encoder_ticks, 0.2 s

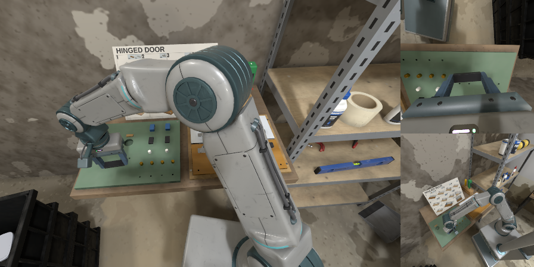R joints -47 32 29 94 -18 58 62, 263 493 60, 0 0 -100, -33 94 0, 63. Torso joints 444. Base. Camera -1 162 587, 63 10 -77, 16 -99 0
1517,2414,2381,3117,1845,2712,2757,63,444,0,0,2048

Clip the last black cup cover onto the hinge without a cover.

1588,2355,2382,3206,1869,2675,2708,53,444,0,0,2048
